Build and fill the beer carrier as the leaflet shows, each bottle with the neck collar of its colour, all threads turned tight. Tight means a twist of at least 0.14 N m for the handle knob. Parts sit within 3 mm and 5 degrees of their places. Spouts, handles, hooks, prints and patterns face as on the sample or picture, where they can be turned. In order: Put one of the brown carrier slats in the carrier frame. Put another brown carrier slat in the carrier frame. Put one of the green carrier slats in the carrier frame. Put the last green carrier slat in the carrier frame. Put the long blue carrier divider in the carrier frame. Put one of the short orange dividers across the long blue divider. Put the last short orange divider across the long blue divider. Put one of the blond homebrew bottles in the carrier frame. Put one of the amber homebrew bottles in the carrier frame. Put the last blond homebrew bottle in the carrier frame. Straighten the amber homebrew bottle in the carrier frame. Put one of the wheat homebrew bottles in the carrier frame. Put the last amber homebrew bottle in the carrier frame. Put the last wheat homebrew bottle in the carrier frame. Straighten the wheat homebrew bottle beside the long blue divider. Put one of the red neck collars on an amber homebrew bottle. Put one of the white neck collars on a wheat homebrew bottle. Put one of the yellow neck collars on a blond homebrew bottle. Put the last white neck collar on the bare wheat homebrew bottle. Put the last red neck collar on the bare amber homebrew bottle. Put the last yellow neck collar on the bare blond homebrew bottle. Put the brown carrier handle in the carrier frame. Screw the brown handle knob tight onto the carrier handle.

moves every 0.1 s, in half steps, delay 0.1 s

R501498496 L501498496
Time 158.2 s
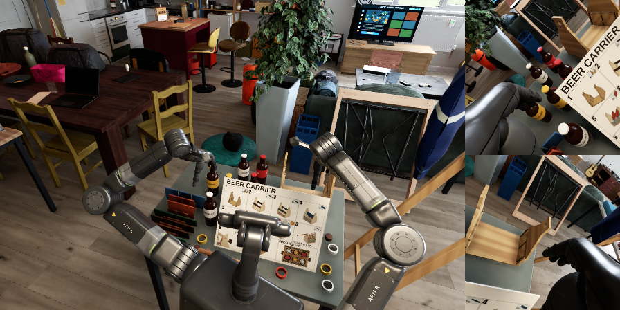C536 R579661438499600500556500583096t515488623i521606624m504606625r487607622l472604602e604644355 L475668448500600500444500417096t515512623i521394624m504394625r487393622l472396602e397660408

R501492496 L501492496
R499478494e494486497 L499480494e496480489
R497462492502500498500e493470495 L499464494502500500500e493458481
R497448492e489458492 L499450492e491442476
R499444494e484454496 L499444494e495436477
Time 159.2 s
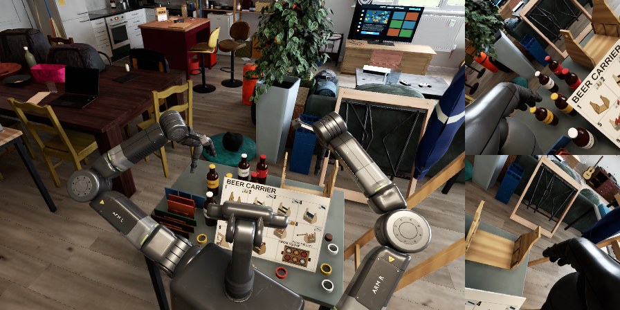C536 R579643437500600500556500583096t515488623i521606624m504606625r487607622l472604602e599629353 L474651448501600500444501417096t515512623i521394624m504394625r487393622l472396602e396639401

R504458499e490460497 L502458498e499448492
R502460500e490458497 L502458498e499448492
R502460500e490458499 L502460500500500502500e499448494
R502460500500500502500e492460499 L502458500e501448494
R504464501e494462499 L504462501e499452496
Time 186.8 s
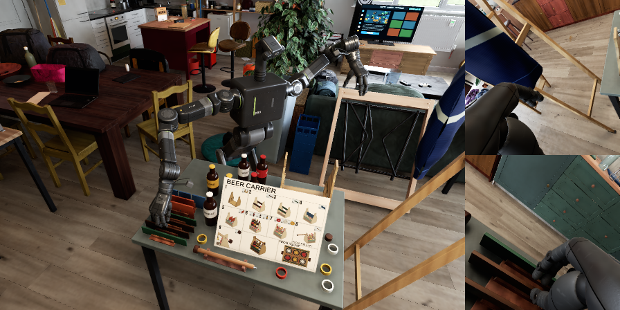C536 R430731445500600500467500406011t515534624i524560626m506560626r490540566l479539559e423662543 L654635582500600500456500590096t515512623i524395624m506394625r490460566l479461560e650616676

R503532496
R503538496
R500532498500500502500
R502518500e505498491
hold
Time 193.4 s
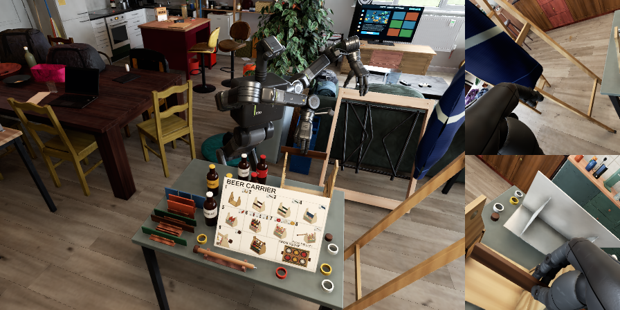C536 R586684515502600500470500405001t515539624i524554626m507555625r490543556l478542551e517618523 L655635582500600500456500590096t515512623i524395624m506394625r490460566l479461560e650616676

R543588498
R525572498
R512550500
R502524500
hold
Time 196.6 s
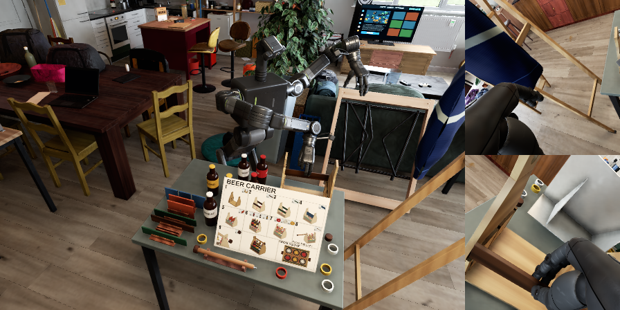C536 R595719515501600497473498404001t515539624i524554626m507555625r490543556l478542551e530644520 L655635582500600500456500590096t515512623i524395624m506394625r490460566l479461560e650616676

R498502500
R499502504
hold
hold
hold
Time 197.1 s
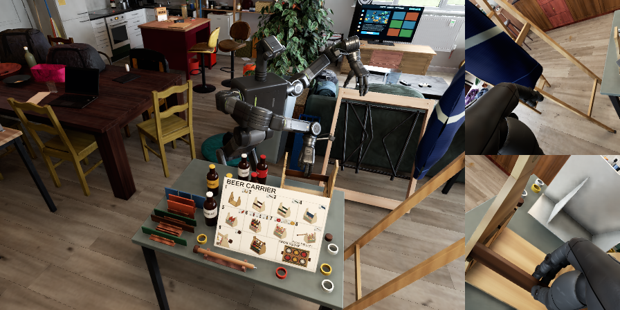C536 R595719515501600497473498404001t515539624i524554626m507555625r490543556l478542551e530645519 L655635582500600500456500590096t515512623i524395624m506394625r490460566l479461560e650616676

R498512500
R498528500
R498538500
R498540498498500500500
R498540500e508536501
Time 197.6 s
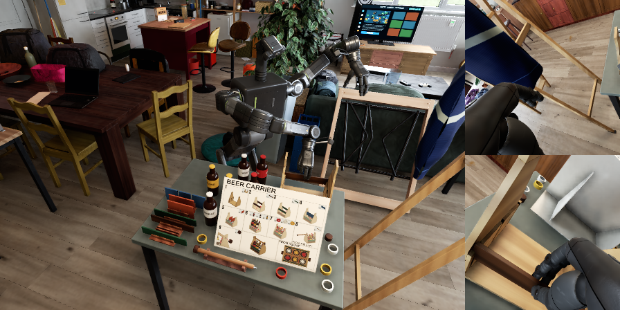C536 R595725515501600497473498404001t515539624i524554626m507555625r490543556l478542551e531649519 L655635582500600500456500590096t515512623i524395624m506394625r490460566l479461560e650616676

R498538500e502544498
R496538499500500502500e504544501
R496538499e500544500
R498536500e502540502
R498528500e500534502
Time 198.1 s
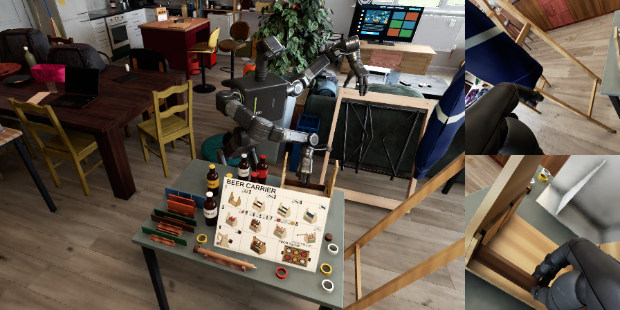C536 R595736515500600497473497404001t516539624i524554626m507555625r490543556l478542551e532659519 L655635582500600500456500590096t515512623i524395624m506394625r490460566l479461560e650616676

R498514500
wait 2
R498500500
Rt502513495i499493497m499494497
Rt500505499i500498499m500498499
Rt500499500i500501500m500501500
Rt500499500i499501500m500501500
Rt500498500i499502500m500502500
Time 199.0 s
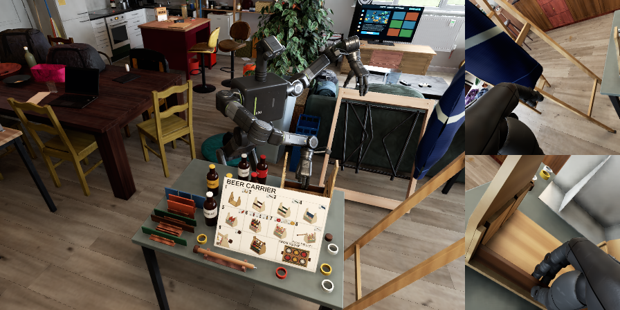C536 R595739515500600496473497404002t515538625i525555626m507555626r490543556l478542551e531663519 L655635582500600500456500590096t515512623i524395624m506394625r490460566l479461560e650616676

Rt500498500i500502500m500503500
Rt500495500i500506500m500505500r500499501l500499501
Rt500497500i500505500r500498504
Ri500503500m500502500r500499503l501498505
Rr500499507l501499504
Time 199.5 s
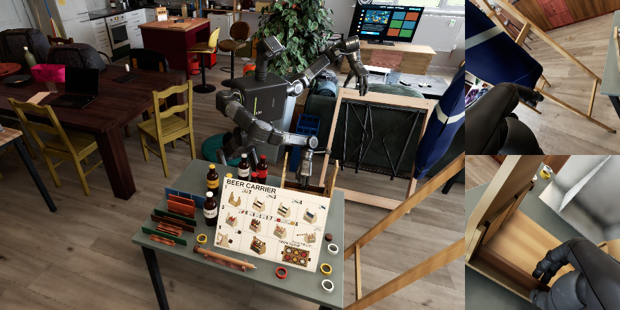C536 R595739515500600497473497404013t515533625i524561626m507561626r490541558l478541552e531664519 L655635582500600500456500590096t515512623i524395624m506394625r490460566l479461560e650616676

R498496500r500499505
R498478500r500500504l501498503
R496456501r500500502l501499503
R486432510r500500502
R474418523502500500500
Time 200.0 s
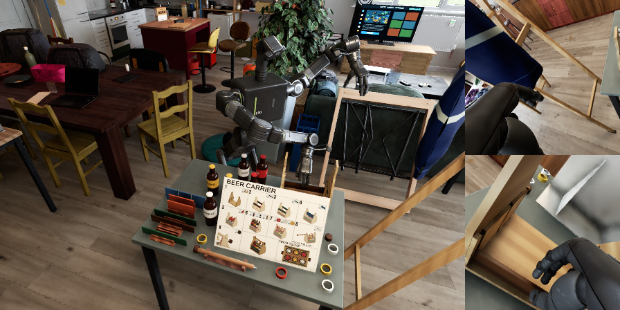C536 R595733515500600496473497404013t515533625i524561626m507561626r490541565l479538558e531661519 L655635582500600500456500590096t515512623i524395624m506394625r490460566l479461560e650616676

R457416534504500503500l500500501e472448486
R441422542505500505500l500500501e469444487
R427428544505500505500e461432488
R417436540507500505500e454418493
R407444525509500507500e442420494
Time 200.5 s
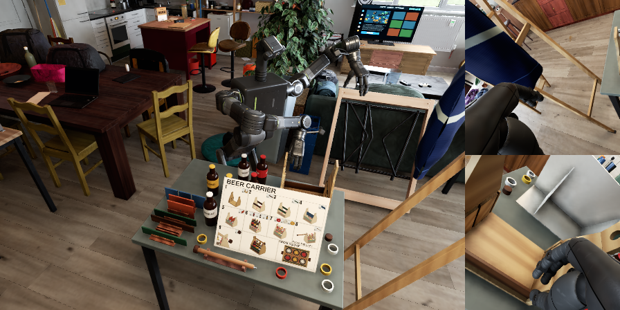C536 R581713525498600500474499403013t515533625i524561626m507561626r490540566l479539559e522647515 L655635582500600500456500590096t515512623i524395624m506394625r490460566l479461560e650616676

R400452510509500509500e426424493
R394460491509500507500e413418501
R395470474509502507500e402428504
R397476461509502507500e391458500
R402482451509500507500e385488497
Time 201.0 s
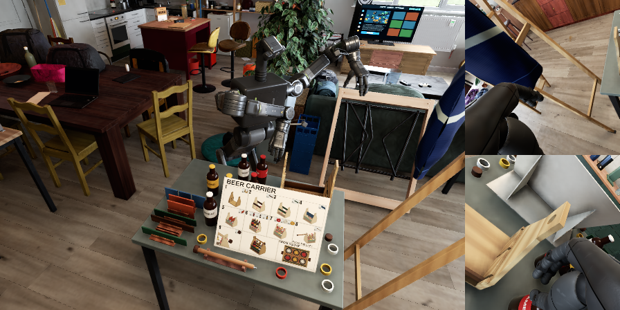C536 R555702524492599507473504404013t515533625i524561626m507561626r490540566l479539559e502627514 L655635582500600500456500590096t515512623i524395624m506394625r490460566l479461560e650616676

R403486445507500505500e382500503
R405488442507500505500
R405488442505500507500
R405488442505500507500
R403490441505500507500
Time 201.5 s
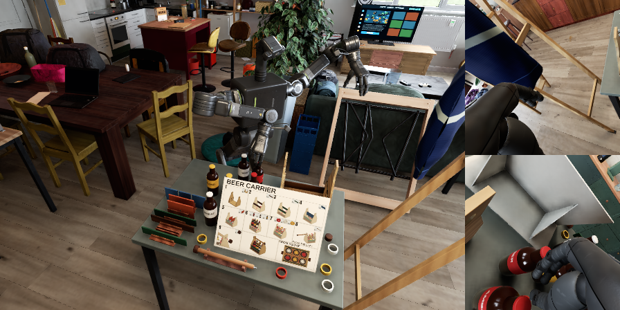C536 R532699512488598513473509404013t515533625i524561626m507561626r490540566l479539559e470627516 L655635582500600500456500590096t515512623i524395624m506394625r490460566l479461560e650617676

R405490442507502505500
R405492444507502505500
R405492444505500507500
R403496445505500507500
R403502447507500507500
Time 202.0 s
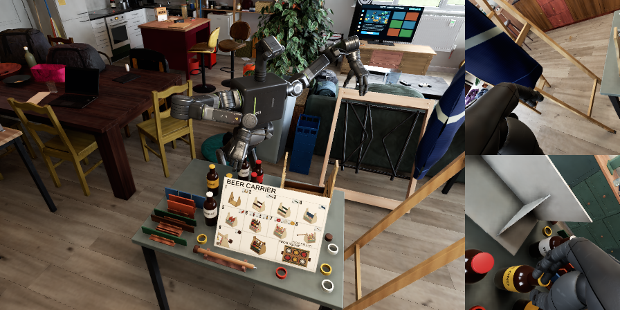C536 R504697496483597519472514405013t515533625i524561626m507561626r490540566l479539559e444635525 L655635582500600500456500590096t515512623i524395624m506394625r490460566l479461560e650617676

R404506450507500507500
R402510449505500507500e450530539
R402516451505500505500e456528538
R404520454505500505500
R404526452507500507500
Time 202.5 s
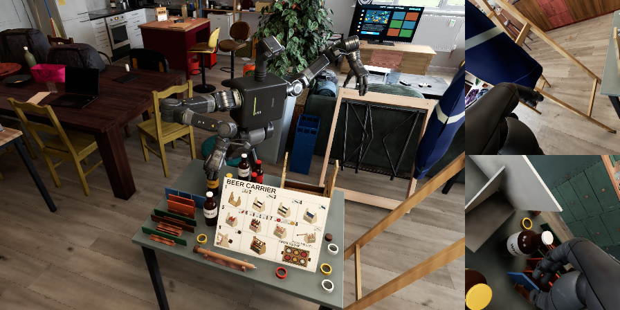C536 R481699484479594525471518406013t515533625i524561626m507561626r490540566l479539559e430644535 L655635582500600500456500590096t515512623i524395624m506394625r490460566l479461560e650617676

R409532448507500507500
R413536447505500507500
R415540443505500507500
R420544440505500507500
R424548436505498507500e513510480
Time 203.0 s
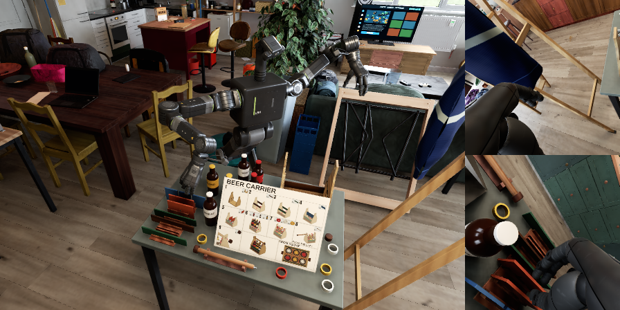C536 R454709470473591532470524408013t515533625i524561626m507561626r490540566l479539559e425650539 L655635582500600500456500590096t515512623i524395624m506394625r490460566l479461560e650617676

R433554436505498505500
R439562434505500505500
R450568442505500505500
R463572452503500505500
R480562471
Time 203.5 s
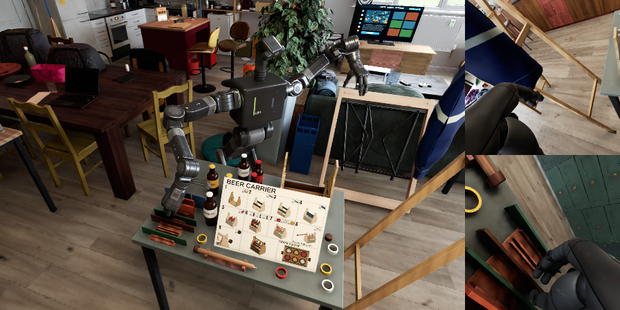C536 R436725454469587538469528409013t515533625i524561626m507561626r490540566l479539559e433652531 L654635582500600500456500590096t515512623i524395624m506394625r490460566l479461560e650617676

R494544485
R501524494
hold
hold
hold
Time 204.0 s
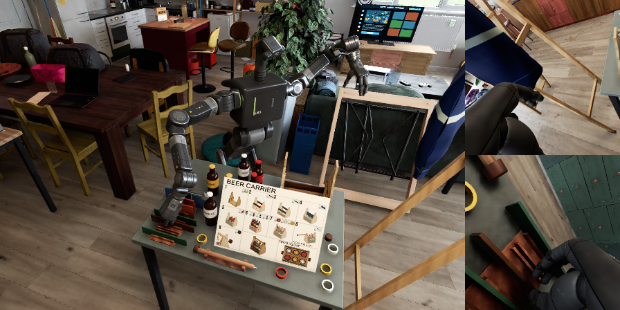C536 R434733451469587537469528409013t515533625i524561626m507561626r490540566l479539559e437655527 L655635582500600500456500590096t515512623i524395624m506394625r490460566l479461560e650616676

hold
hold
R504498501
hold
R504498501
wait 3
R502516502502500502500
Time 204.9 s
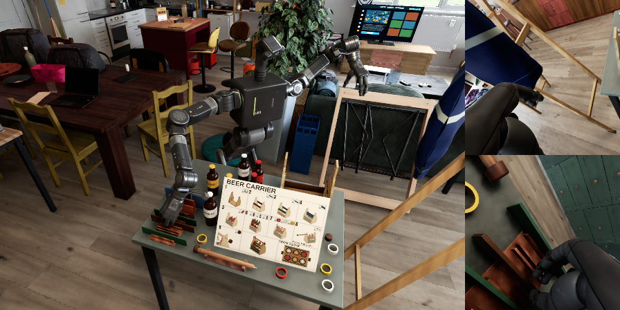C536 R435733451469587537469528409013t515533625i524561626m507561626r490540566l479539559e437655527 L655635582500600500456500590096t515512623i524395624m506394625r490460566l479461560e650616676

R502534502
R500540502
R500532500
R502516500
R502504500
